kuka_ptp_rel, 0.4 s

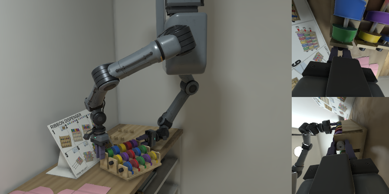R joints -31 21 -8 72 -43 51 65, 228 -178 82, 72 69 0, 5 -4 -100, 31. L joints 68 4 -115 70 -58 -12 21, 426 14 85, 0 0 -100, -69 72 0, 19. Torso joints 762. Base. Camera 205 1434 677, -2 -98 -20, -100 2 -3

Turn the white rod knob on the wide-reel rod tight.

R: PTP_REL {A1 -0.40, A2 1.27, A3 -2.14, A4 1.10, A5 4.07, A6 0.51, A7 -9.69}
R: GRIP(14.8)
L: GRIP(0.0)
